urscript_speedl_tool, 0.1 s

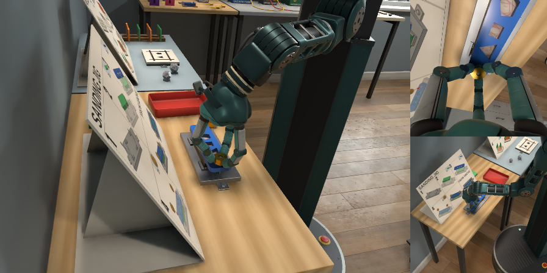R 65 378 559, 1 100 1, 99 -1 14, 21, tips 0 -18 150, 16 9 151, -17 10 151. Base. Camera 432, 5 51 86, 100 -9 0

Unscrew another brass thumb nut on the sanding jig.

speedl(in_tool([0.000, 0.000, 0.000, 0.07, -0.04, -1.04]), a=5)
rq_move(250)
set_thumb([0.000, -0.122, 0.101])
set_index([0.140, 0.080, 0.170])
set_middle([-0.149, 0.080, 0.171])
set_base([0.000, 0.000, 0.00])
